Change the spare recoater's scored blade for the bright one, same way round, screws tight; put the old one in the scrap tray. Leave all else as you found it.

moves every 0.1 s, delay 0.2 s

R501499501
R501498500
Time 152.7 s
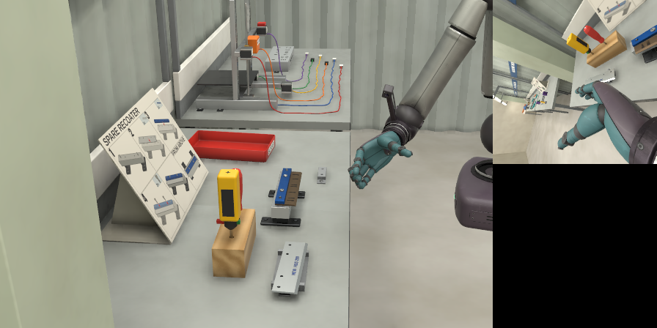C523 R571635558504500400407537496096t515488623i521606624m504606625r487607622l472604602e638551611

R501494500e500495500
R501488500e499489500
R501481501e498481501
R501475501e500475500
R501469501e504472499
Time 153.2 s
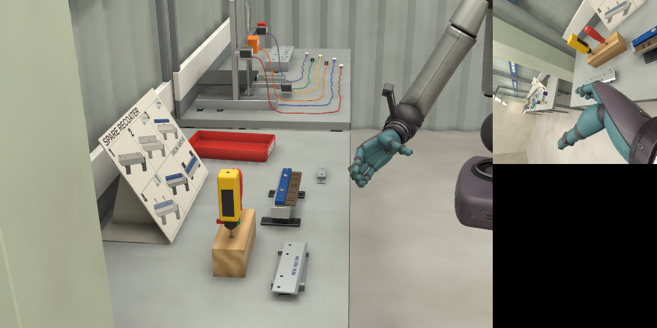C523 R571633558504500400407537496096t515488623i521606624m504606625r487607622l472604602e639549611

R501466501e506471497
R501466501e506470497
R501468501e503471499
R501470500e501471500
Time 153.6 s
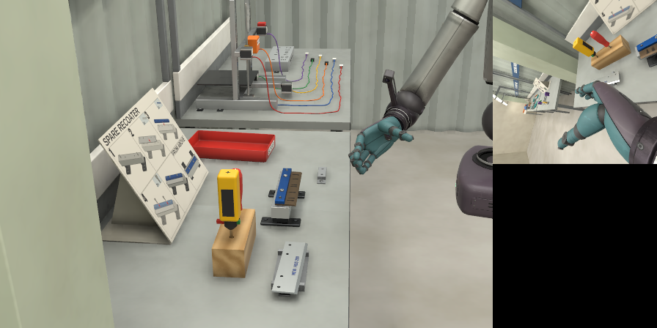C523 R570623558504500400407537496096t515488623i521606624m504606625r487607622l472604602e640540610

R501470500e501471500
R501472501e499472500
R502471501e500472500
R502473501e498472501
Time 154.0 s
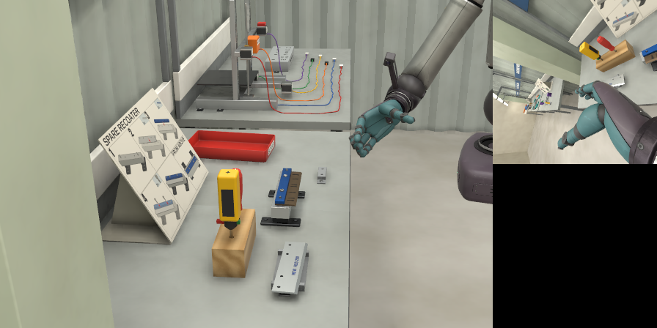C523 R570613558504500400407537496096t515488623i521606624m504606625r487607622l472604602e641530610

R501472501e499472501
R501471501e499472500
R501471501e499472500
R501471500e499471500
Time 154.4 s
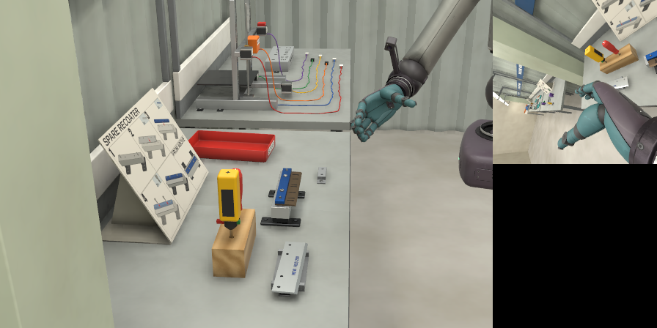C523 R571604558504500400407537496096t515488623i521606624m504606625r487607622l472604602e641521610

R501471500e499471500
R501471500e499471500
R501471501e499471500
R501471501e499471501
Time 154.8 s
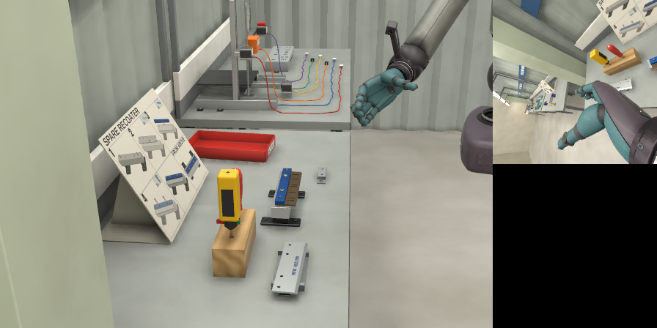C523 R571596558504500400407537496096t515488623i521606624m504606625r487607622l472604602e641512610

R501472501e498472501
R502475501e494473503
R502481501e492477503
R502488501e494485502
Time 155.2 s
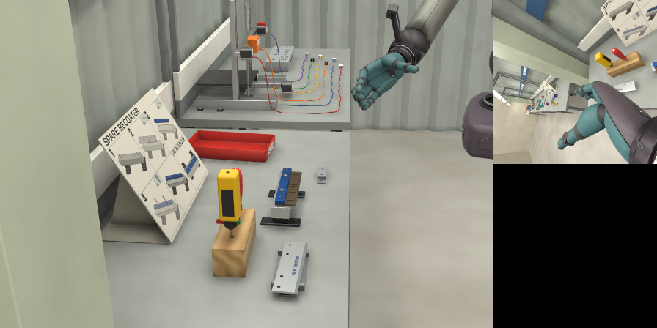C523 R570586558504500400407537496096t515488623i521606624m504606625r487607622l472604602e640503611

R501494501
hold
hold
hold
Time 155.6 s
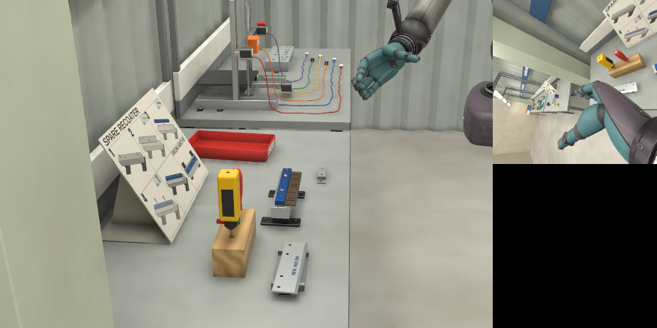C523 R571583558504500400407537496096t515488623i521606624m504606625r487607622l472604602e638499611

hold
R500498501
R498498501500502501500
R495498502501504502500
R491497503501506504500
R487497505502508505500
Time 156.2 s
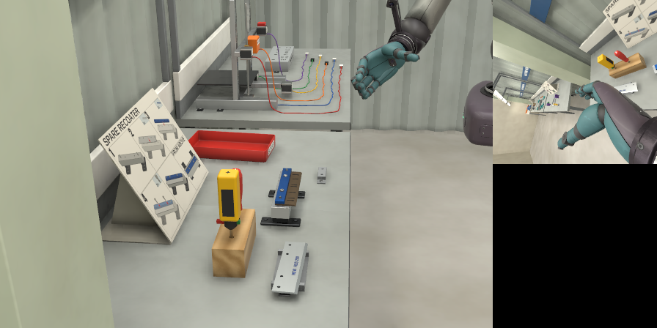C523 R570583559503500400407536497096t515488623i521606624m504606625r487607622l472604602e639499611

R483496506502510506500
R480496508503512506500
R477495510504514506500
R475495513505516507500
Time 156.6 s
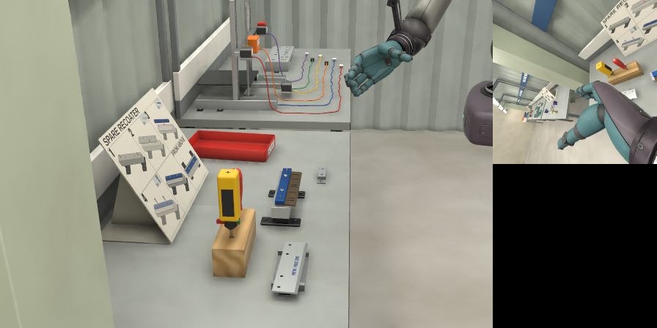C523 R564582560492502400405531508096t515488623i521606624m504606625r487607622l472604602e639499611

R474495516505518507500e503499492
R473496518506519506500e503499491
R473496521506521505500e504499491
R473497523507522504500e505499492
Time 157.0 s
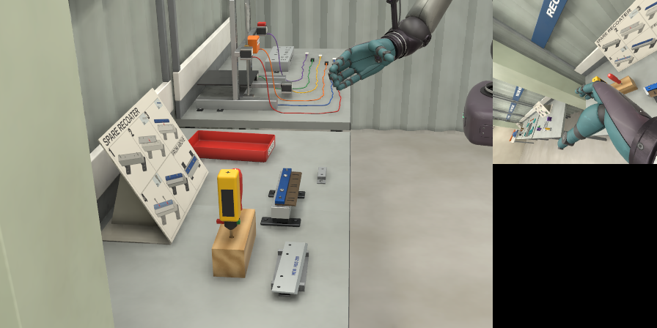C523 R556581564476506403406524524096t515488623i521606624m504606625r487607622l472604602e639499609

R475499526507523503500
R478501528508524501500
R481504529508524498500
R485507529507524496500
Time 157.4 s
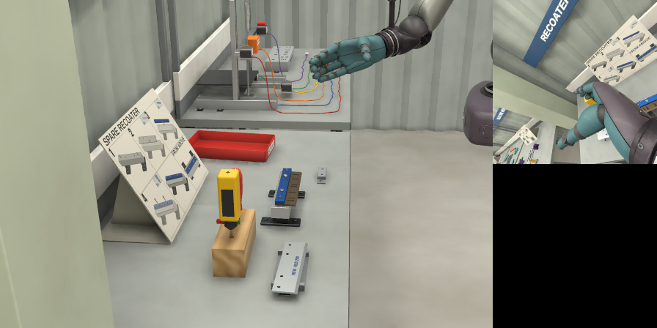C523 R546581572454512412414517547096t515488623i521606624m504606625r487607622l472604602e641499607

R490509529506523494500
R494512528506522491500
R497515527506521489500
R500518524506519487500
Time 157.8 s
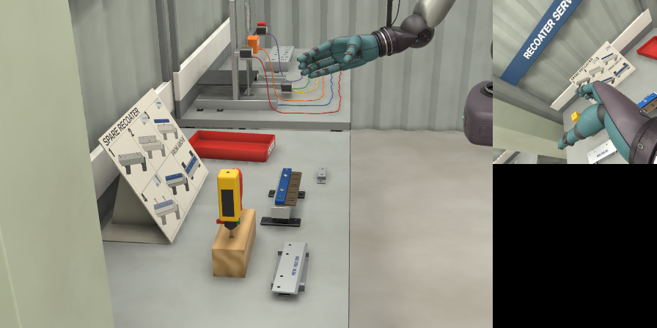C523 R540584583432522430432515571096t515488623i521606624m504606625r487607622l472604602e643498605

R502518517506515487500e503499492
R502514503508510490500e502500492
R502507487510505493500e500500492
R502503475512502494500
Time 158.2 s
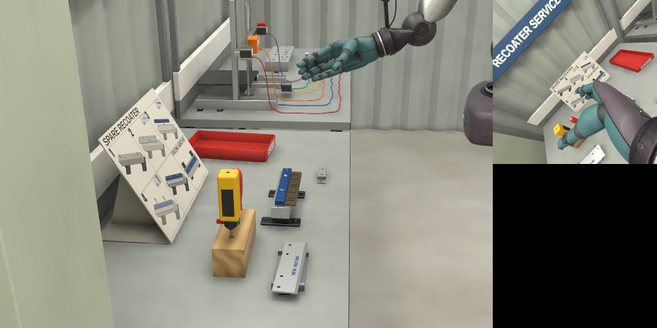C523 R539590589425535444447518583096t515488623i521606624m504606625r487607622l472604602e644498603

R504502468514500494500
R507503463515498494500
R511505461516496493500
R515507460516495492500
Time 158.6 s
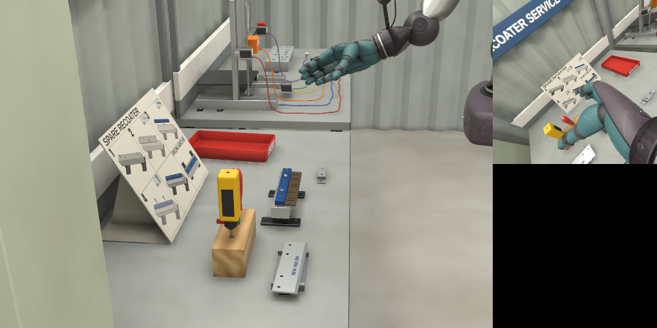C523 R540592580427548452450509586096t515488623i521606624m504606625r487607622l472604602e644498601

R518509461515494490500
R522511461515494489500
R524512463514493488500
R527513466513493488500
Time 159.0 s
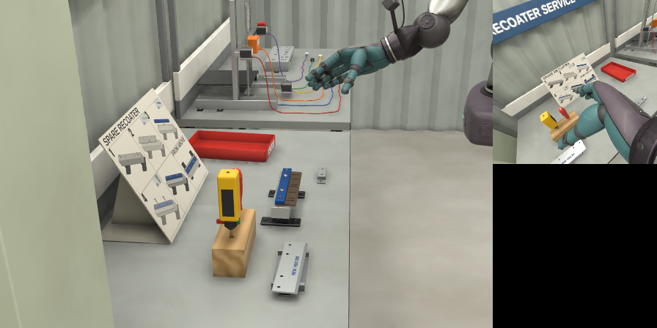C523 R545595567435563458445500584096t515488623i521606624m504606625r487607622l472604602e643498599

R527513468512493488500e500501491
R528513472511493488500e501501491
R527512474509493488500e501501492
R526511478508493489500e501500494
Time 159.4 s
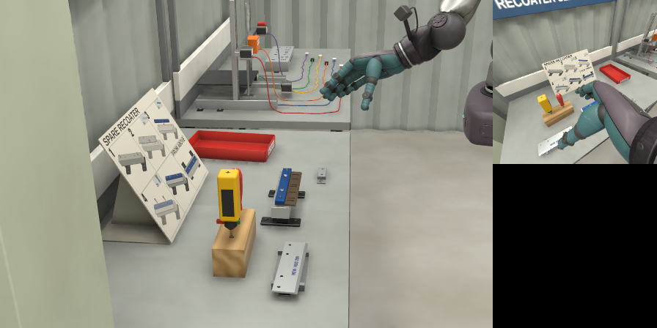C523 R552599558445575462440496580096t515488623i521606624m504606625r487607622l472604602e642499596

R523510482507494491500
R519508486505495492500
R515506489504496494500
R511503493
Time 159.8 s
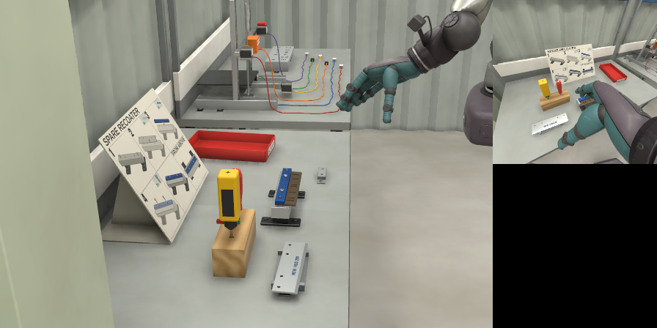C523 R560603551457584466434496575096t515488623i521606624m504606625r487607622l472604602e643499595

hold
R504500499501499499500
hold
hold
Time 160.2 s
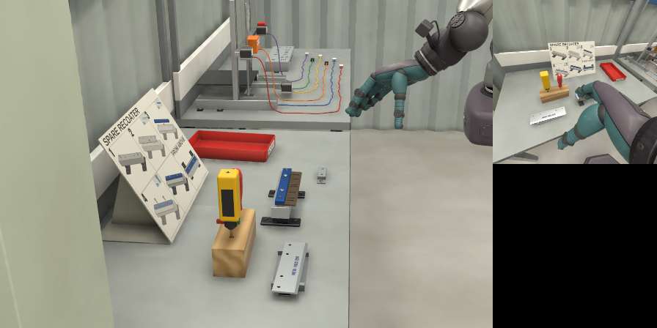C523 R564604548461586467432497573096t515488623i521606624m504606625r487607622l472604602e643499594

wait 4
R501499502
hold
hold
hold
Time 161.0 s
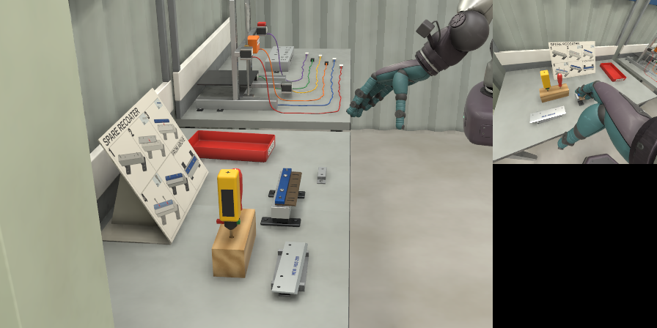C523 R564604548462587468431497573096t515488623i521606624m504606625r487607622l472604602e643499594

hold
B502500502
B512501513
B527503530
R498501502 B541506547
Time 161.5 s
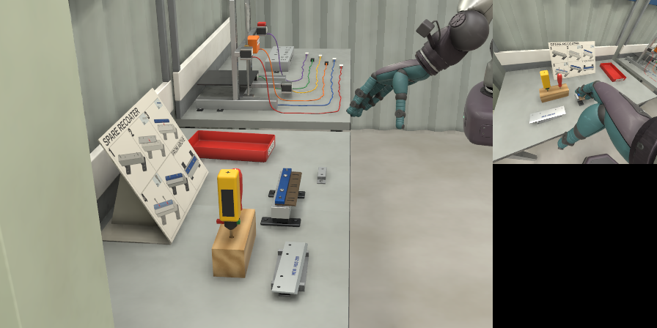C523 R564604548462587467431497572096t515488623i521606624m504606625r487607622l472604602e641499595

B550507556
B552508558
B546507551
B533505538
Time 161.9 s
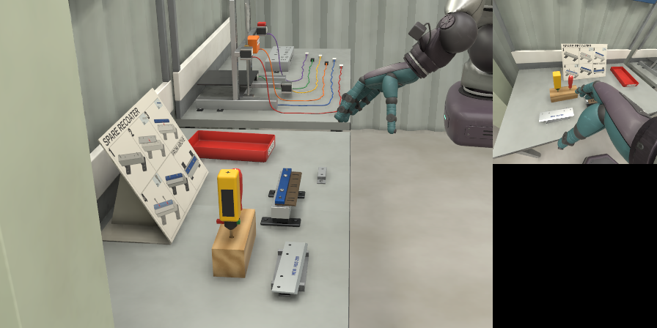C523 R552605536468587462420497560096t515488623i521606624m504606625r487607622l472604602e622499595

B517502521
hold
hold
hold
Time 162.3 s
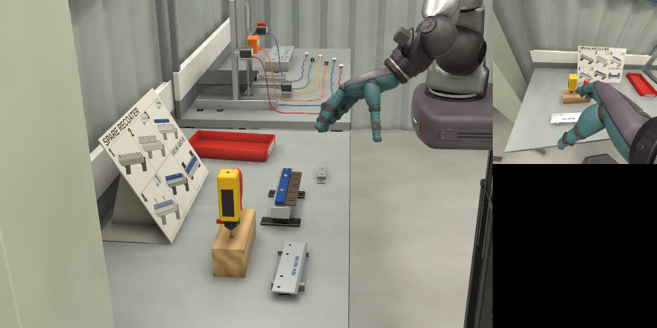C523 R548605530471587459416497553096t515488623i521606624m504606625r487607622l472604602e614499594

hold
hold
hold
hold
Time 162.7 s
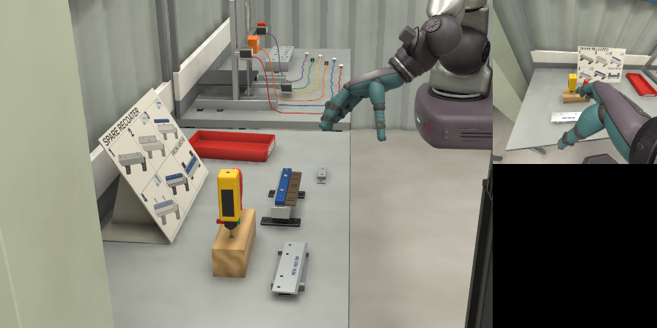C523 R549605530471587459416497554096t515488623i521606624m504606625r487607622l472604602e614499594

hold
R492501502t500505501i500495501m500495500r500495500l500497502
R482503503
R468505505500500501500i500493501m500495500r500495500l500497502
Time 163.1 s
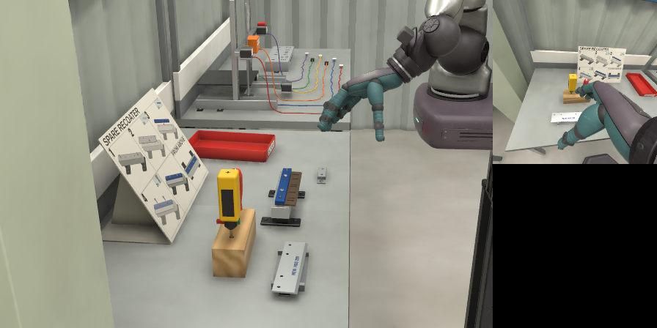C523 R549605530471587459416497554096t515488623i521606624m504606625r487607622l472604602e614499594

R457507506t500504500m500495500r500495500l500496502
R448509506501499501500t500506501m500499500
R443511506t500514502i500495501m500497500
R444511506501498501500t500504501i500498500
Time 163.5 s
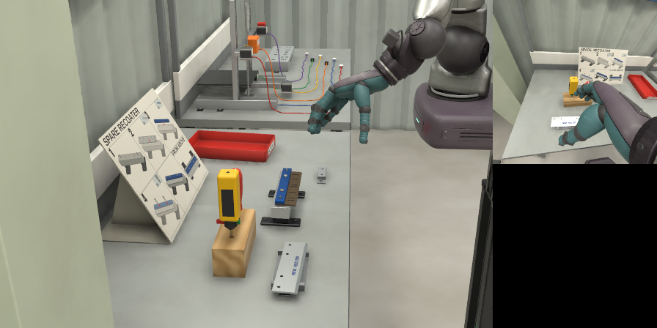C523 R538606531471587459416496554089t515495624i521598626m504599625r488599622l472599605e609500590

R448511505t500497499i500501499
R459509504i500503499
R469507503
R482504503
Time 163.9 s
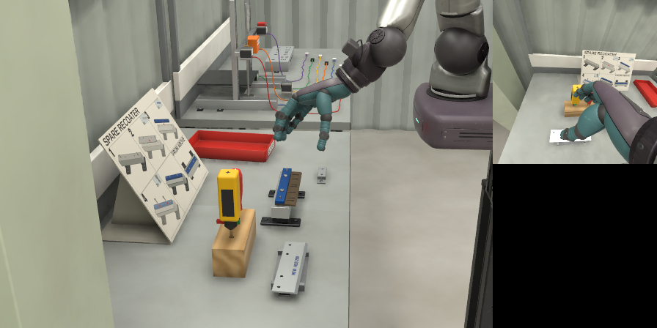C523 R519611532471587460415496552084t515498625i521597625m504597625r488598622l472598606e600503585

R491501502500499500500
hold
R500499501500500500500
hold
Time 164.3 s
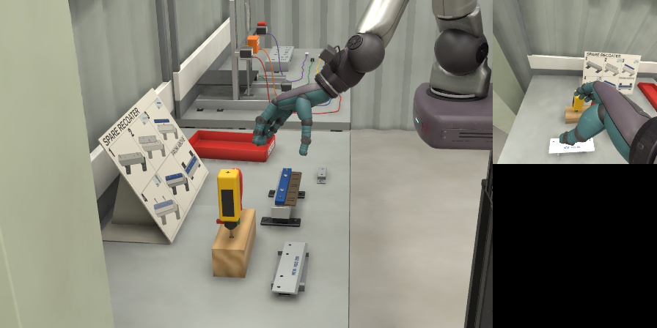C523 R514612533471587460414496551086t515496624i521598625m504597625r488598622l472598606e597505584

hold
hold
hold
hold
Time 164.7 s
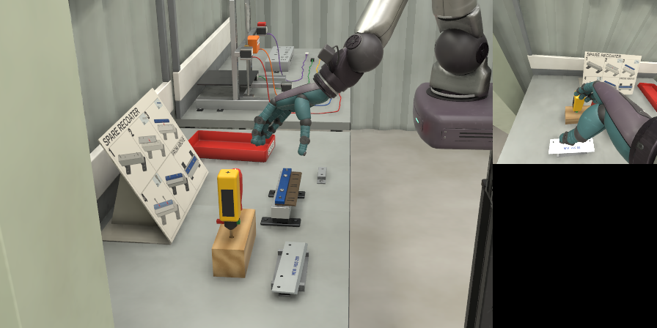C523 R514612533471587460414496552086t515496624i521598625m504597625r488598622l472598606e597505583

hold
R502499501
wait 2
R492502504501499500500
R481506507502498499500
R466512509503496497500
R455517510503494496500
R445522508504493495500
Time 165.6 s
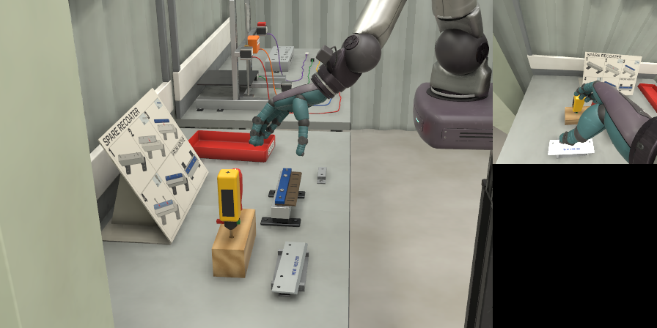C523 R511613534472588461414495550086t515496624i521598625m504597625r488598622l472598606e593506583

R439525505504492494500e451528493
R436529501505491494500
R436532498505490493500
R439537499505490492500
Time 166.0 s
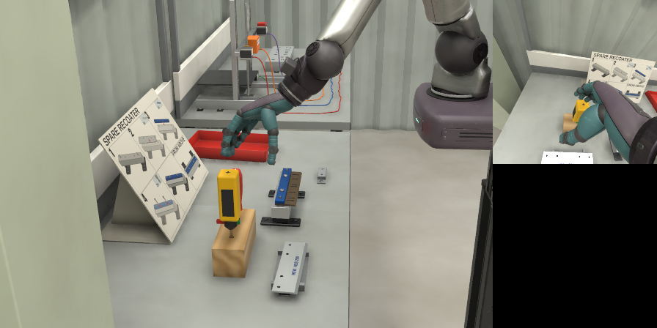C523 R491622535482591463409500542086t515496624i521598625m504597625r488598622l472598606e579514581

R443541502505489491500
R449546508504488490500
R455550515504488489500
R463552525503488488500
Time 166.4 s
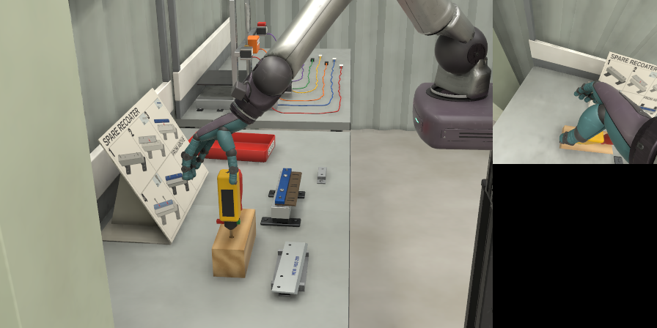C523 R473635535496595468405507531086t515496624i521598625m504597625r488598622l472598606e558530588

R470552532502488488500
R480548536501489489500e469556539
R489542535500491491500
R499533527499493493500
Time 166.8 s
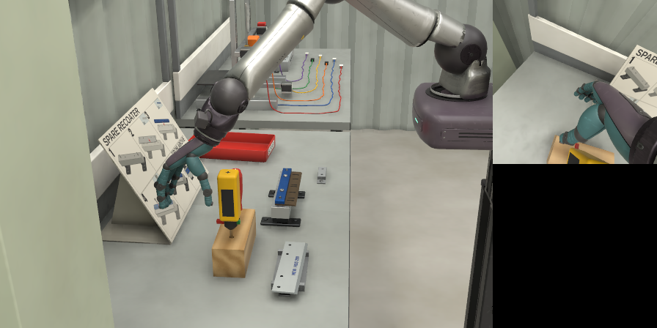C523 R463650542511595471404517520086t515496624i521598625m504597625r488598622l472598606e543550601

R507525519499495495500
R512516510
R514511505499499499500
R515507500
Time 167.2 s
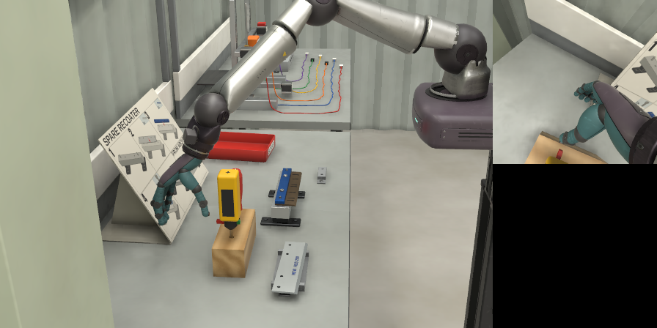C523 R463661551521594472404526513086t515496624i521598625m504597625r488598622l472598606e540557609

R515506500
R514505499
R513505500
hold
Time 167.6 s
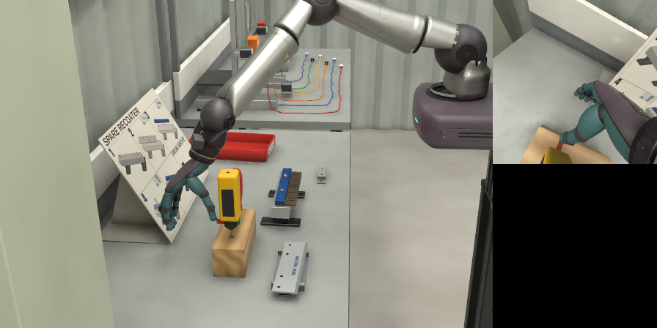C523 R467663551521593471404526512085t515498624i521598625m504597625r488598622l472598606e541556609

R505500500
R497497501
R492493500
R488485496500501502500
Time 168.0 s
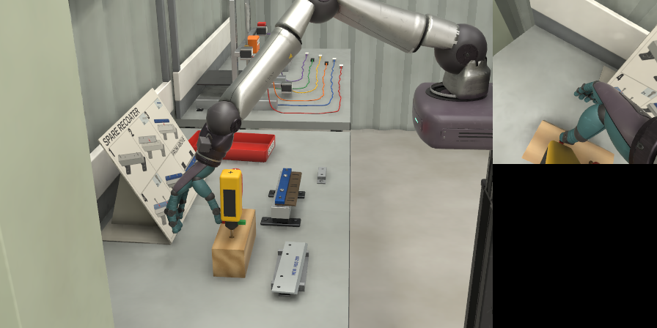C523 R469664551521593471404526512085t515497624i521598625m504597625r488598622l472598606e541555608

R487476490501502504500
R488464482503502506500
R491452475504501506500e511476475
R498442472505501507500
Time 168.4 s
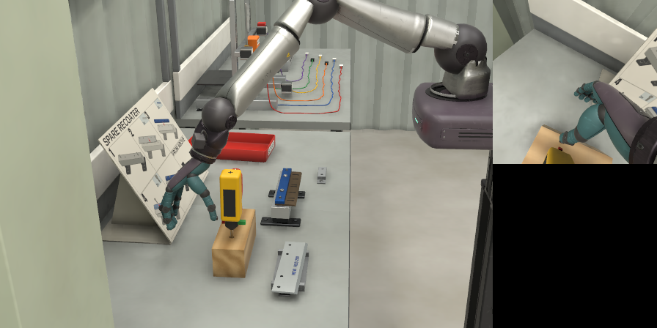C523 R465660549519594472404524514086t515496624i521598625m504597625r488598622l472598606e541554606

R506437472506500506500
R517438478507500506500
R526442485508499506500
R535450496509499506500
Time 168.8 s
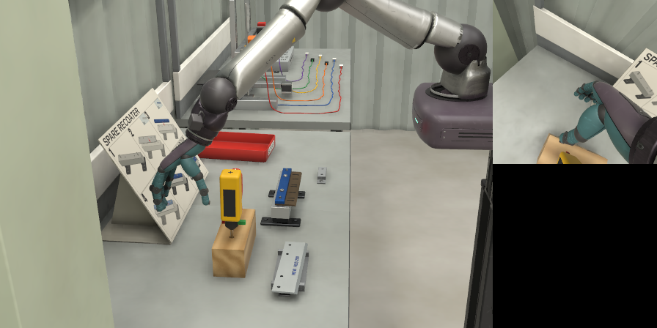C523 R465640539511597478402515516086t515496624i521598625m504597625r488598622l472598606e547542598

R541460506510498506500e537453491
R546474515511498506500
R547486521511497505500
R541496522511497505500
